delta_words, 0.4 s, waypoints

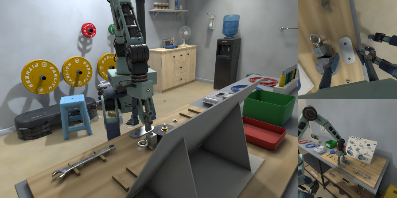R -44 368 706, 0 100 0, -69 0 72, 66. Base. Camera 424, -1 35 94, 100 4 0

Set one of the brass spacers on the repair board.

R right 27 up 39 near 13 tipnear 6 ccw 13 tipleft 1 close 10 B500500500
